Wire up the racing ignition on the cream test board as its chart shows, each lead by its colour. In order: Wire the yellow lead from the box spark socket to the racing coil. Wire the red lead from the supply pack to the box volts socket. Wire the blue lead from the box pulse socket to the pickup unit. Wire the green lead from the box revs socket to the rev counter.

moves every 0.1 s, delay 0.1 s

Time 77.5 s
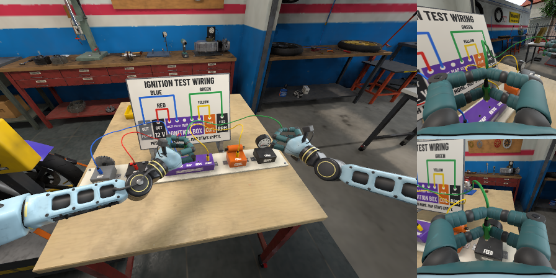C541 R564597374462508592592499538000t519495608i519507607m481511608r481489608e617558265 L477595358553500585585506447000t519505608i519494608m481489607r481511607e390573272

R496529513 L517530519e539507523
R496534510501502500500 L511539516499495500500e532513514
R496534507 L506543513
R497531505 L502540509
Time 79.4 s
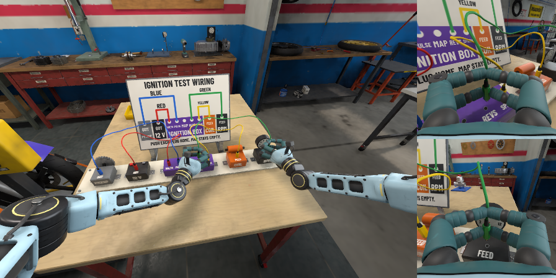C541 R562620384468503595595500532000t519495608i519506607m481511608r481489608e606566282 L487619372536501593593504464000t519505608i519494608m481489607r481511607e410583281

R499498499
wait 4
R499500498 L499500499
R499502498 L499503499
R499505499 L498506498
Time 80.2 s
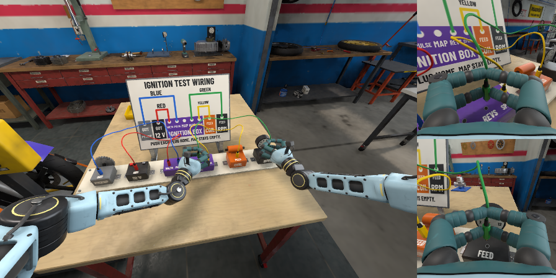C541 R562620384468503595595500532000t519495608i519506607m481511608r481489608e606566282 L487620372536501593593504464000t519505608i519494608m481489607r481511607e410583281

R500508499 L497509498
R499509499 L497509499
R499509499 L498510499
R500508499 L499509498
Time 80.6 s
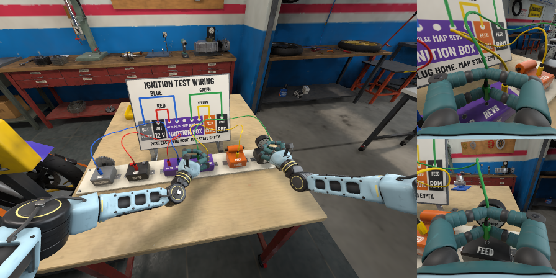C541 R562623384468503595595500532000t519495608i519506607m481511608r481489608e605568283 L486623372536501593593504464000t519505608i519494608m481489607r481511607e411585281

R499507499 L499509498
R499507498 L499508499
R499509498 L499509499
R499510499 L500511499
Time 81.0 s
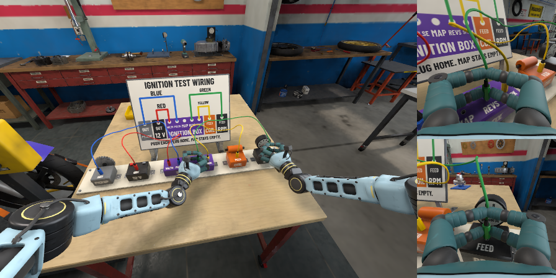C541 R562625385468503595595500532000t519495608i519506607m481511608r481489608e604569284 L486626372536501593593504464000t519505607i519494608m481489607r481511607e412586281

R499511500 L500512500
R499512500 L500512500
L500510500
hold
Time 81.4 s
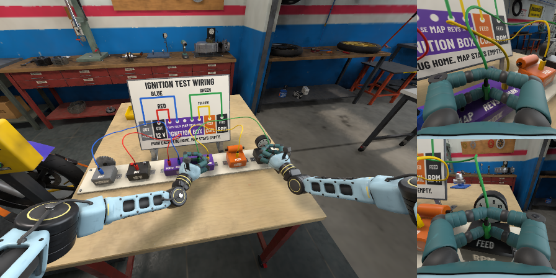C540 R562627386468502595595500532000t519495608i519506607m481511608r481489608e603571286 L486627373536501593593504464000t519505607i519494608m481489608r481511607e414588282

R499504500 L499504499
R499500500 L500501499
R499498500 L500499499
R499497499 L499498499500500500500
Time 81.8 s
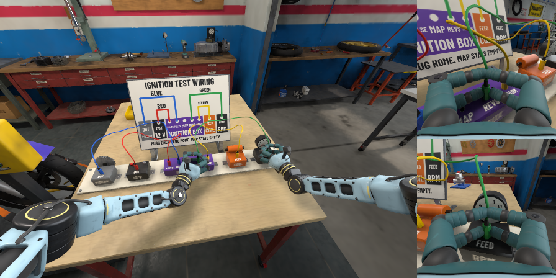C541 R562627385468503595595500532000t519495608i519506607m481511608r481489608e603570286 L486627372536502593593505464000t519505607i519494608m481489608r481511607e414587282

L499498499
hold
hold
hold
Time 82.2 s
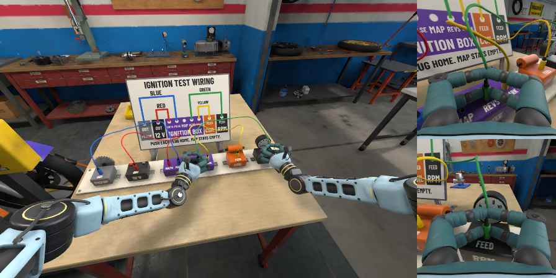C541 R562626384468503595595500532000t519495608i519506607m481511608r481489608e604570284 L486627371536502593593505464000t519505607i519494608m481489608r481511607e412587280

Lr500488492
Rt500502497i500494495m500492494r500508494 L499500498t500498497i500506494m500507495r500493495
Rt500492500i500505499m500501498r500499498 Lt500507500i500495499m500499499r500502499
Rt500487502i500513502m500508501r500492501 Lt500513501i500487501m500492501r500508501
R499499498t500486502i500514502m500509501r500491501 L499500497t500514502i500485501m500491501r500509501
R500499495i500513502m500509501r500491501 L498499495t500511502m500492502r500508502
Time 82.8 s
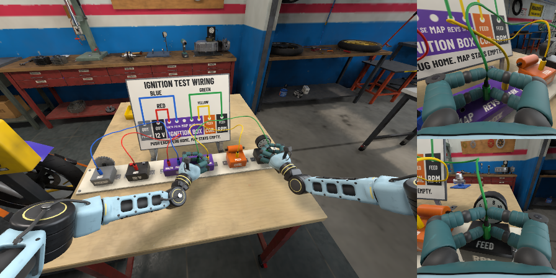C541 R562626384468503595595500532005t519489608i519510607m481514608r481487608e604570284 L486627371536502593593505464005t519511607i519490608m481486608r481514608e412587280

R503498490t500496500i500506501m500504501r500496501 L496498491t500504501i500495501m500496501r500504501
R505495484i500501500m500501500 L495495485r500501500
R506490475m500499500 L494490475
R507484468 L493484468r500499500
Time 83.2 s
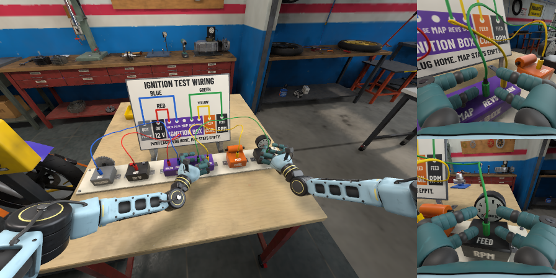C541 R562626382468503595595500532025t519480609i519521609m481521609r481479609e606569281 L485627369536502593593505464025t519521609i519480609m481480609r481521609e410587279

R507479464 L496479464
R506476465 L500476465
R505478470 L503478470
R503481476 L503481476e490492498
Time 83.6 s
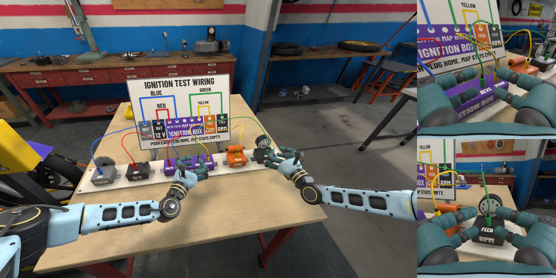C541 R565621371468504595595500532024t519480609i519520609m481520609r481479609e614565271 L484621359536502593593504464024t519520609i519480609m481479609r481520609e402585276

R502487485 L502487485
R500493492 L500493492
hold
hold
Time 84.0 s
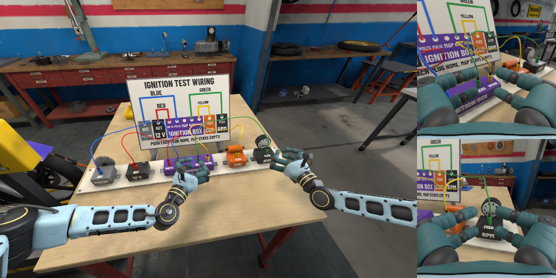C541 R566614364468504595595500532024t519480609i519520609m481520609r481479609e617562264 L485615351536502593593505464024t519520609i519480609m481479609r481520609e399582276

hold
R500494493t500491504i500509504m500509504r500492504 L500495493t500508504i500492504m500492504r500509504
R501489487t500482511i500518511m500518511r500482511 L501490487t500518511i500482511m500482511r500518511
R502484481 L502485481t500516510
